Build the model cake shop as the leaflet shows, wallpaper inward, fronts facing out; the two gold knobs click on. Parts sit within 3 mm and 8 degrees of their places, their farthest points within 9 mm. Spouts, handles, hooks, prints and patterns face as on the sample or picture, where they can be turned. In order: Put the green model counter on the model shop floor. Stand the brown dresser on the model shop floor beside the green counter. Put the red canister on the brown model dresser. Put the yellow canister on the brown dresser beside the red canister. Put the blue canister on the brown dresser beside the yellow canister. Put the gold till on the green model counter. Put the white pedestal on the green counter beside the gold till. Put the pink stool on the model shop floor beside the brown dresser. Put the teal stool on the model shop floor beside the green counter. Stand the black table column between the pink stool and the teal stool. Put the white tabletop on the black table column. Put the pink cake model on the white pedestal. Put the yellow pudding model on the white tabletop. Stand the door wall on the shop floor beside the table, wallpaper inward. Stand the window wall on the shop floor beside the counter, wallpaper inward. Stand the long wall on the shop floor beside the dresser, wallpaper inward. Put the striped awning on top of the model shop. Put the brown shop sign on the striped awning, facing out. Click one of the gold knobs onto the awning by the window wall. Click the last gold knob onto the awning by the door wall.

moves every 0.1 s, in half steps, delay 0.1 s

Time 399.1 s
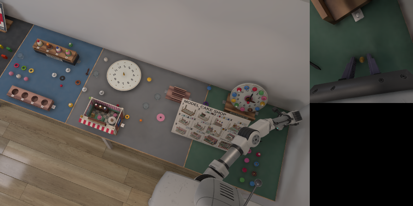C570 R698912369485598509557501582032e629829327

R500500500500500500468
hold
hold
hold
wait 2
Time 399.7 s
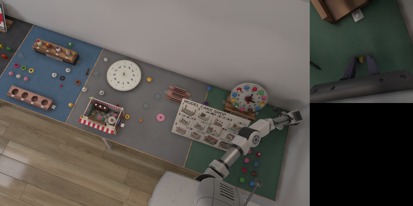C570 R698912369485598509557501582020e629828327

hold
hold
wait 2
R499480498
R497456499e489482514
